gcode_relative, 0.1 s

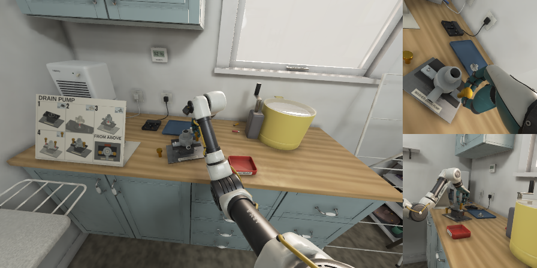R 616 -360 125, -1 -1 -100, 99 -13 0, 19, tips 16 29 124, 24 64 125, 5 63 125, -10 40 60, -21 40 54. Base. Head -32 28. Camera 121 -52 504, 69 -46 -55, -53 -85 5

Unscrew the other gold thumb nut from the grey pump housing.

G91 G1 X-0.6 Y0.4 Z0.0 A0.0 B0.0 C8.4 S4.5
M100 (thumb) 0.0 -5.7 2.0
M100 (index) 0.0 3.5 0.5
M100 (middle) 0.0 3.2 1.1
M100 (ring) 0.1 -0.4 1.0
